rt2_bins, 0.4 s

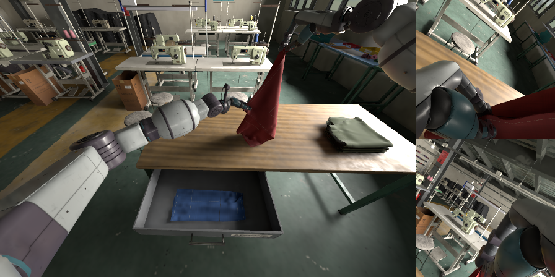R 856 -313 1333, 50 27 -82, 73 38 57, 0, tips 17 51 152, 29 59 154, 4 61 155. L 847 -215 1049, 1 -94 -35, -96 -11 25, 0, tips 24 -50 154, 31 -65 155, 10 -61 155. Base. Head 0 45. Camera 184 0 1471, 71 0 -71, 0 -100 0

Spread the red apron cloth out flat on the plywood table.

0 129 129 128 128 128 116 255 128 128 128 128 128 128 128 128 128 130 171 151 167 103 127 255 128 128 128 128 128 128 128 128 128 128 128 128 128 128
